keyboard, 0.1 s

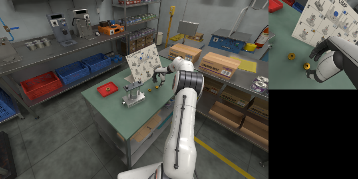R 216 679 835, -2 100 1, -54 -2 84, 45, tips 21 34 177, 34 99 178, 9 100 178, -14 57 94, -30 55 85. Base. Head -13 42. Camera 744, 0 67 74, 100 0 0

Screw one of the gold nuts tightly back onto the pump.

-
